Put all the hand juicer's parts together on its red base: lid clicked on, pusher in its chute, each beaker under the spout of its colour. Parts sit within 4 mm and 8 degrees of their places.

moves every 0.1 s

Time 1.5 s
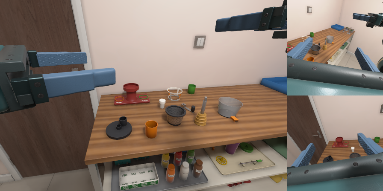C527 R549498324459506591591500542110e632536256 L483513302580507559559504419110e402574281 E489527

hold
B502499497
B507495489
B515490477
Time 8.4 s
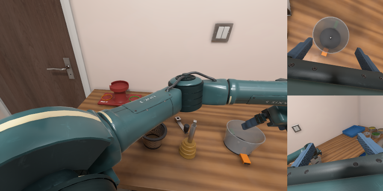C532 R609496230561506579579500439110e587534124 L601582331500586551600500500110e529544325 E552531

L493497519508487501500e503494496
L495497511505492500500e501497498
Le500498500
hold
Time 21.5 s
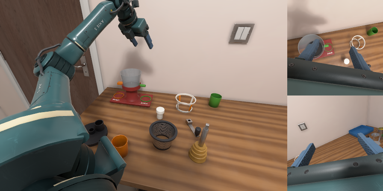C532 R609496230561506579579500439110e584533122 L504531411539577550579500438078e439536347 E552531

B506491568
B506490573
B506491574
B506491571
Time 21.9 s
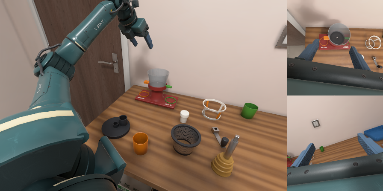C532 R609496230561506579579500439110e583533122 L504531411539577550579500438078e439536347 E552531

B506492566
B505493557
B504494545
B502496532
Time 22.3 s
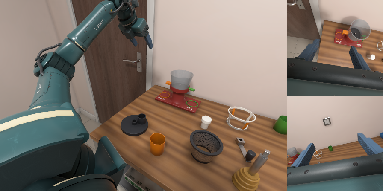C532 R609496230561506579579500439110e585533123 L504531411540577550579500438078e437536346 E552531

B501498518
hold
hold
hold
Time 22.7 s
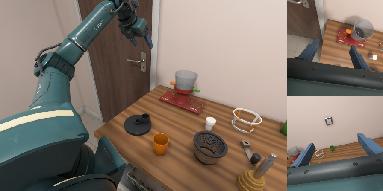C532 R609496230561506579579500439110e586533124 L504531411539577550579500438078e436536345 E552531

hold
hold
E498501
E483503
E458507
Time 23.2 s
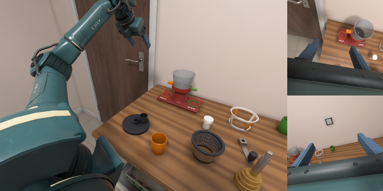C532 R609496233559506581581500441110e590533127 L498531411538577552581500441078e432536343 E550532

E436511
E434511
E453508
hold
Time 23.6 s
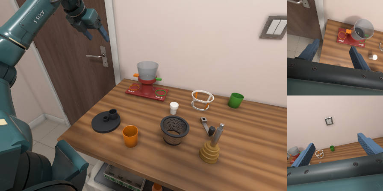C535 R604495260537506593593500463110e611532152 L453530405524577559593500462078e406535323 E536534

hold
hold
hold
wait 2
L512506499500501500482
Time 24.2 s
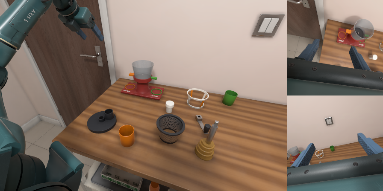C535 R604495262535506593593500464110e613532154 L450530404523577560593500464078e405535322 E534534

L525512498
L538518498499502500500
L545521497499503500500
L548523497499503501500
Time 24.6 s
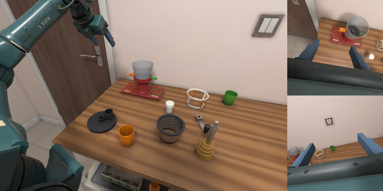C535 R604495262535506593593500464110e613532154 L464537403524577558592500461074e407535324 E534534

L548523497499503501500
L549523496499503500500
L549523496
L548523496499502500500
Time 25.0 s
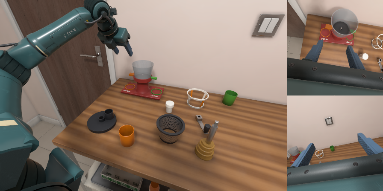C535 R604495262536506593593500464110e613532154 L485547401526578556591500458060e415535330 E534534

L548523497499503500500e525498515
L549523497499503500500e526498514
L548523497500503500500
L548523496500503501500
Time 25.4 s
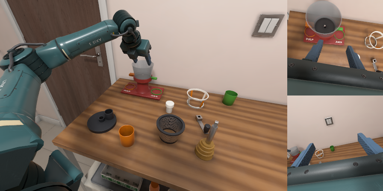C535 R604495262536506593593500464110e613532154 L505557399528579554589500454060e426535336 E534534

L548522496499503501500
L548523497499503500500
L548524497499503500500
L548523497500503500500
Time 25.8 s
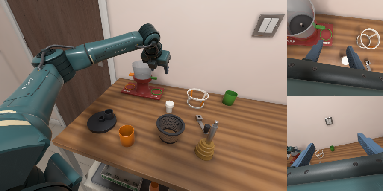C535 R604495262536506593593500464110e613532154 L526567397529580552587500451060e441537341 E534534

L548522496500503500500
L547522496500503500500
L547523496499502501500e542505501
L548523497499502501500e544504498
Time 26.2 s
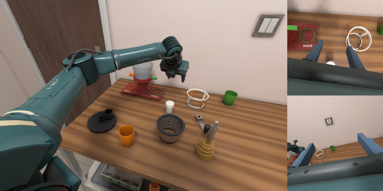C535 R604495262536506593593500464110e613532154 L546577395531581550585500447060e459540342 E534534

L549522496500503500500
L548522496500503500500
L546521497500503500500
L537518497
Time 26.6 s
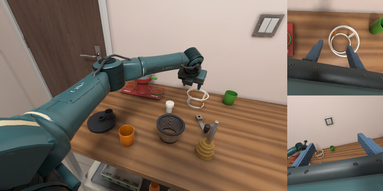C535 R604495262536506593593500464110e613532154 L567587394532582548583500444060e480544339 E534534

L527513498500501500500
L513506499500501500500
L504501500
hold
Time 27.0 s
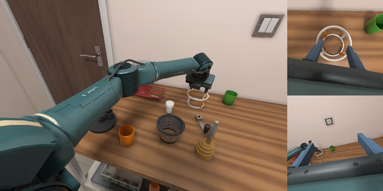C535 R604495262536506593593500464110e613532154 L574590393532582547582500443060e488545336 E534534

hold
hold
hold
L503506505
L506513510500500499500
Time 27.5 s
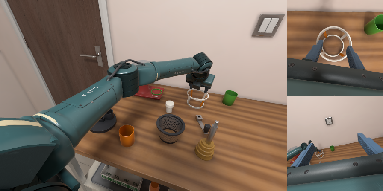C535 R604495262535506593593500464110e613532154 L575591394533582547582500443060e489546336 E534534

L507519510
L505521507
L503520503
L501516501
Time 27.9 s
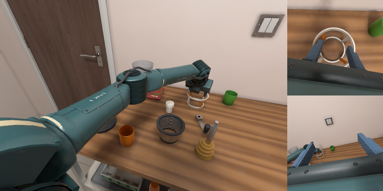C535 R604495262536506593593500464110e613532154 L577599397533582547582499443060e494550333 E534534

L500509501
hold
L500500500
hold
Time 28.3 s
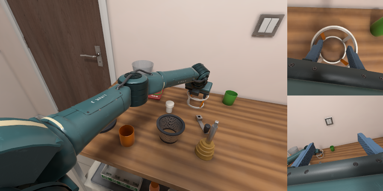C535 R604495262536506593593500464110e613532154 L577602397533582547582499443060e495551332 E534534

L499501500500500500525
hold
L500501500
hold
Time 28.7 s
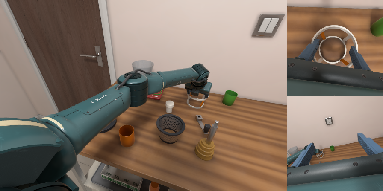C535 R604495262535506593593500464110e613532154 L577602397533582547582499443079e494551332 E534534

hold
hold
L500499500
L498489501
L494477503
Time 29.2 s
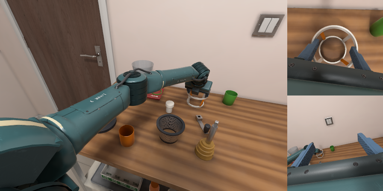C535 R604495262535506593593500464110e613532154 L576599397533582547582500443080e494550333 E534534

L484467507
L474464511
L467461515
L465461515
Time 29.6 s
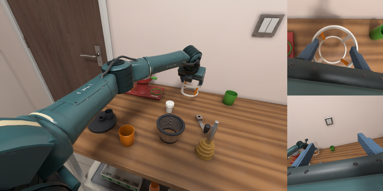C535 R604495262535506593593500465110e613532154 L565583402533582547582500443080e484544338 E534534

L465461515
L465461515499500500500
L464461515
L464461515
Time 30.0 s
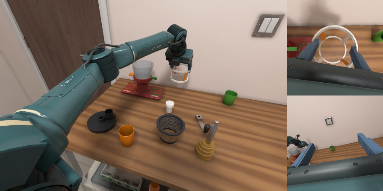C535 R604495262535506593593500465110e613532154 L550567409533582547582499443080e472536341 E534534

L465461515
L464461516
L462466516
L458471518
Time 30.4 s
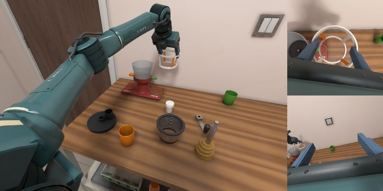C535 R604495262535506593593500464110e613532154 L534551416533582547582499443080e465530341 E534534

L454483520
L452496520
L450506521
L453511520
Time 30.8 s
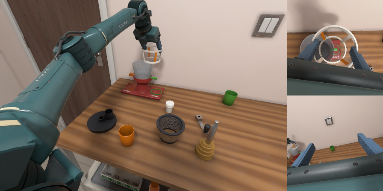C535 R604495262535506593593500465110e613532154 L514550425533582547582499443080e456529341 E534534

L462511516
L473509512
L485505506
L495502502500499500500
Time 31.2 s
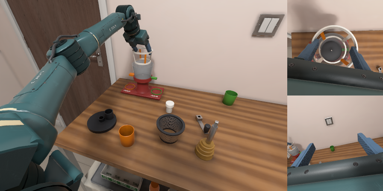C535 R604495262535506593593500464110e613532154 L504553429534582547582499443080e451531341 E534534

hold
hold
hold
L500508498501500500500
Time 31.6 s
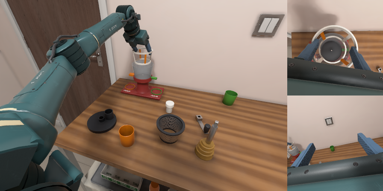C535 R604495262535506593593500464110e613532154 L504553429533582547582499443080e451531341 E534534

L501516497502500500500
L500523498502500500500
L500525500
L500526500
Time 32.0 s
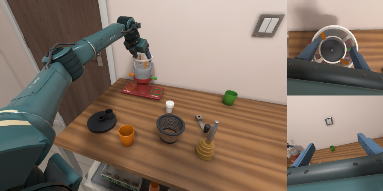C535 R604495262535506593593500464110e613532154 L504563429533581549582500443080e446536341 E534534

L500525500
L500520500
L500516500
L500512500
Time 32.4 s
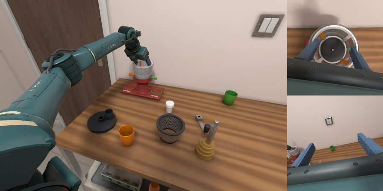C535 R604495262535506593593500464110e613532154 L504571429533581549582500443080e444540341 E534534

L500510500
L500510500
L500509500
L500506500
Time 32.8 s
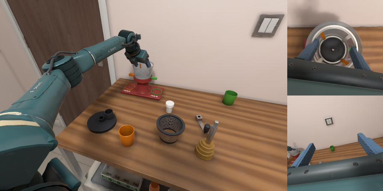C535 R604495262535506593593500464110e613532154 L504574429534580549582500443080e443542341 E534534

hold
hold
hold
L499504499500500500490
L499504499500500500490
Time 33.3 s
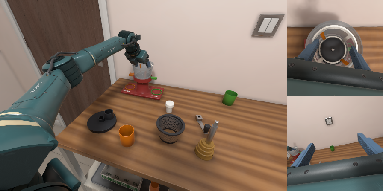C535 R604495262535506593593500464110e613532154 L504575429534581549582500443075e443542341 E534534

L500502500500500500490
L500499500500500500494
L500497500
L500487500
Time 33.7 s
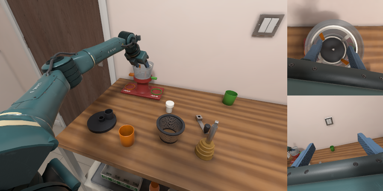C535 R604495262535506593593500464110e613532154 L504575429534581549582500443064e443542341 E534534

L501477498500500500489
L504470490
L507471479
L509477466
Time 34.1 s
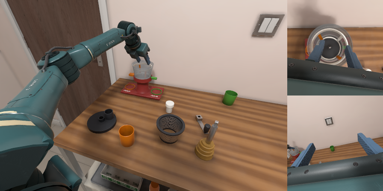C535 R604495262536506593593500464110e613532154 L506564424534580549582500443053e441538341 E534534

L512484455
L514491450499500500500
L515495449e482496494
L515498449e486496495
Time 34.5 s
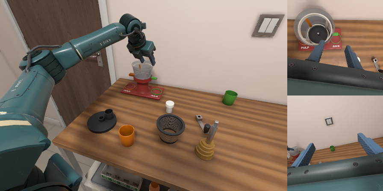C535 R604495262535506593593500465110e613532154 L511559404533580549582500443053e432537338 E534534

L515500448499501500500e490497496
L515503448
L515507448
L514512450498500501500
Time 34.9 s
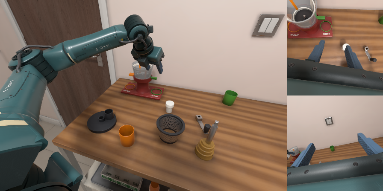C535 R604495262535506593593500464110e613532154 L516560382534580549582500443053e428537337 E534534

L514518451
L514524454
L513529456
L513532457
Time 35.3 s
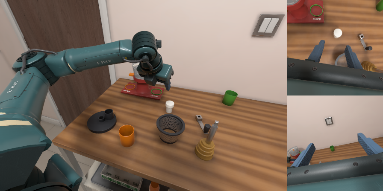C535 R604495262535506593593500464110e613532154 L521569362533581548582500443053e429539337 E534534

L512533459
L511533460e515506505
L511532461e518507507
L509525469
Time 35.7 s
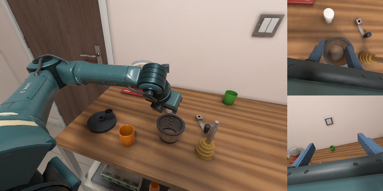C535 R604495262535506593593500464110e613532154 L526583345533581548582500443053e436542340 E534534

L506519477
L503510488
L501503496
hold
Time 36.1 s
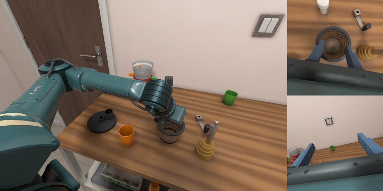C535 R604495262535506593593500464110e613532154 L527588338533582548582500443053e439545341 E534534

hold
L503506505499501500500
L506513510
L505518510499500501500
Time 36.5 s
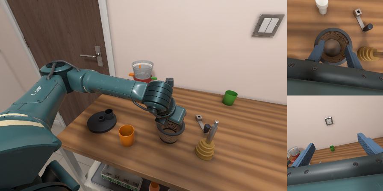C535 R604495262535506593593500464110e613532154 L529592341533582546582499442053e440546340 E534534

L504520507
L502519504
L501516501
L500509500
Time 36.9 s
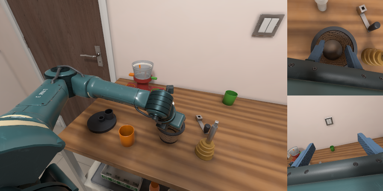C535 R604495262535506593593500464110e613532154 L530599342533583546582500443053e440550340 E534534

hold
hold
L500500500500500500523
L500501500
hold
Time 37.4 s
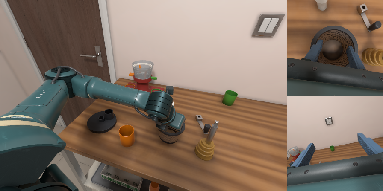C535 R604495262535506593593500464110e613532154 L530600342533583546582500443067e440550340 E534534

hold
hold
L500498500
L500489502
L498477507
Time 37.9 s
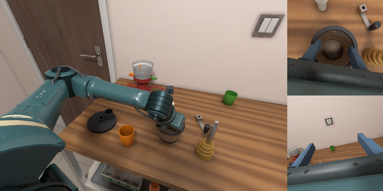C535 R604495262535506593593500464110e613532154 L530598342533583546582500443070e440549340 E534534

L494469517
L491466528e483481497
L490465535
L489463538
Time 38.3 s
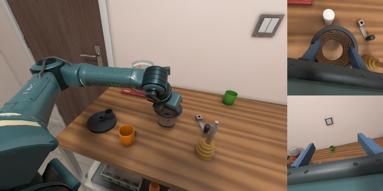C535 R604495262535506593593500464110e613532154 L527584353532583546582500443070e435543339 E534534

L488464538
L488464538
L488464538
L488464538
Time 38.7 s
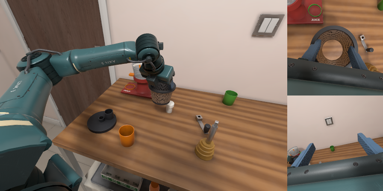C535 R604495262535506593593500464110e613532154 L522569369532583546582500442070e431538338 E534534

L488464539
L488464539
L488465539
L487467540
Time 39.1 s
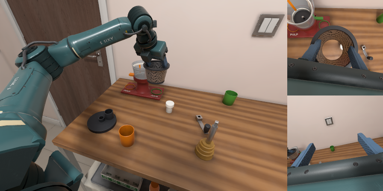C535 R604495262536506593593500464110e613532154 L517554386532583546582500442070e432534338 E534534

L486474543
L485483546
L484494550e513493502
L484501550
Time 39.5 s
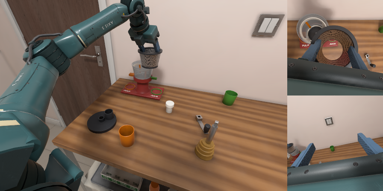C535 R604495262536506593593500464110e613532154 L511546406533583545582499442070e438530339 E534534

L484507550
L485511548
L488511539
L492508528
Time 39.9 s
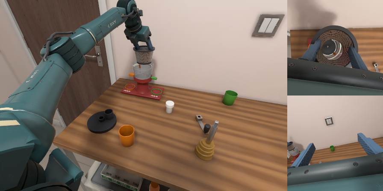C535 R604495262536506593593500464110e613532154 L506549425533583545582499442070e449529341 E534534

L496505515
hold
hold
hold
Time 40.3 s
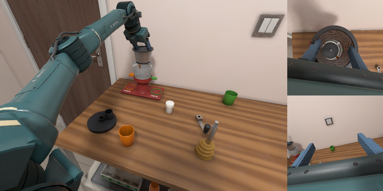C535 R604495262536506593593500464110e613532154 L505551429533583546582500442070e453529341 E534534

hold
L498508499
L497517499
L497524500
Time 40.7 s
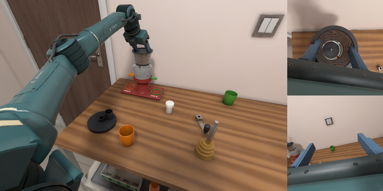C535 R604495262535506593593500464110e613532154 L504554429533583546582500442070e450531341 E534534

L499526500501500500500
L500527500
L500526500
L500522500
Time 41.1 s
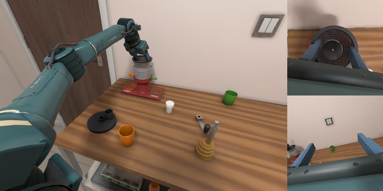C535 R604495262535506593593500464110e613532154 L504565429533582547582500442070e446537342 E534534

L500517500
L500512500
L500510499
L500511499
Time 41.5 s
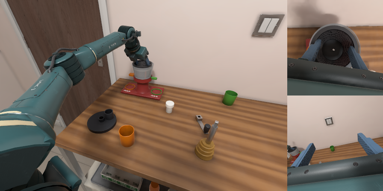C535 R604495262535506593593500464110e613532154 L504572429533582547582500442070e445540342 E534534

L500510500
hold
L499503500
hold
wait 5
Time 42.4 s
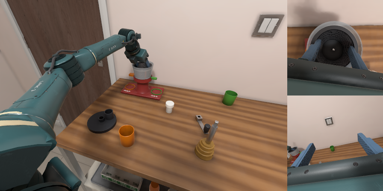C535 R604495262535506593593500464110e613532154 L504573429533582547582500442070e445541342 E534534

L499503500499500500490
L499503500499500500490
L500502501500500500490
hold
